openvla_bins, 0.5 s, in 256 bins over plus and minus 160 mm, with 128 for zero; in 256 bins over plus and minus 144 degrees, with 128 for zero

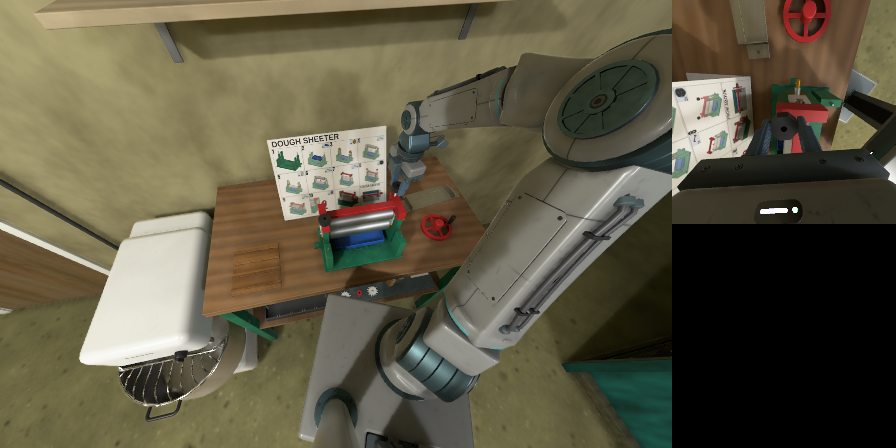R 190 -114 689, -1 56 83, 33 78 -52, 36. Base. Head 11 56. Camera 735, 0 -55 -83

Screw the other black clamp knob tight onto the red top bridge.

128 133 135 128 115 109 0 128 128 128 128 128
